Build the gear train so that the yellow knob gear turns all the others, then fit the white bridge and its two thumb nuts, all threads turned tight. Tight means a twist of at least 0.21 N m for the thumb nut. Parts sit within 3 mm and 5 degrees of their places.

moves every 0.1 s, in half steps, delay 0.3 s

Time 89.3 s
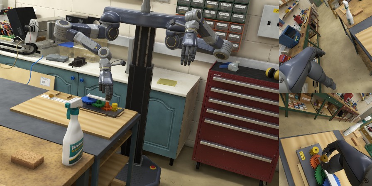C520 R479658655500600500505500400020t514530624i524565625m506565625r490542556l478542551e407589706 L572593642500600500516500599096t515512623i521394624m504394625r487393622l472396602e635585698

R498500501501580502500e568530452
R497498504501554502500e546504467
R497498504501524502500
L497498504
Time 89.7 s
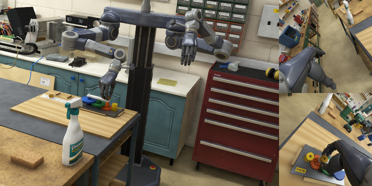C520 R480658655501600499436500423020t514529624i524564625m506564625r490543556l478542551e422598692 L572593642500600500516500599096t515512623i521394624m504394625r487393622l472396602e635585698

R496498502500500500500
hold
hold
Re496520506
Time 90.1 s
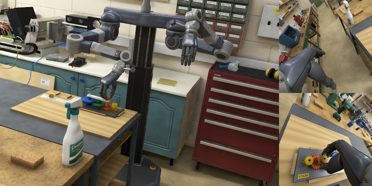C520 R480658655500600500424500435020t514529624i524564626m506564625r490543556l478542551e425598690 L572593642500600500516500599096t515512623i521394624m504394625r487393622l472396602e635585698

Re496538511
Rt502509498i499495499m500497499e499540512
Rt500502500i500499500m500499500e500530509
R497498504500498500500t500499500i500501500m500501500
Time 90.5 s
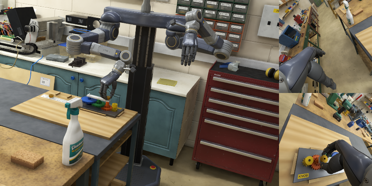C520 R480658655500600500424500435020t514529624i524564626m506564625r490543556l478542551e425602691 L572593642500600500516500599096t515512623i521394624m504394625r487393622l472396602e635585698

R499500503500484500500t500498500i500503500m500503500
R499500503500462500500t500497500i500504500m500504500
R497498504500430500500t500496500i500505500m500505500r500500501l500500501
R497500504500406500500m500503500r500499504l501498503e418462561
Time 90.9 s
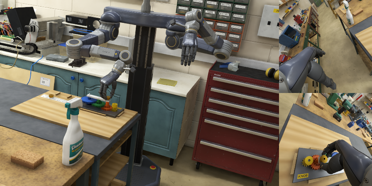C520 R480658655500600500428500431024t514527624i524566626m506566625r490543556l478542551e424605693 L572593642500600500516500599096t515512623i521394624m504394625r487393622l472396602e635585698

R497500504499396498500t501498500r501497505l501497504e416452575
R497498504499396498500r500498506l501497504
R500498504500402500500m501501500r500500504l500500505e443446567
R502500504502408499500r500500504
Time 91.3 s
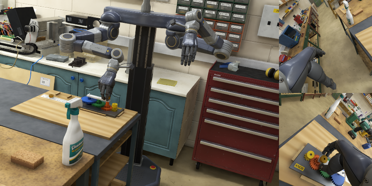C520 R479658655499600500484500401032t514523624i524571626m506570625r490541559l478540554e409597705 L572593642500600500516500599096t515512623i521394624m504394625r487393622l472396602e635585698

R500498500501424497500r500500502
R500496500499440498500r500500502l501500501e495438509
R498498501499446498500
R498498501499448498500
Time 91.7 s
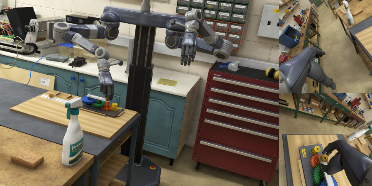C520 R479658655499600501550501413033t515523624i524571626m507571625r490540564l478539559e401585716 L572593642500600500516500599096t515512623i521394624m504394625r487393622l472396602e635585698

R499498498500446500500r500500501e499518498
R500500500500444500500
R502498504499442498500e502562495
R500498504499436498500
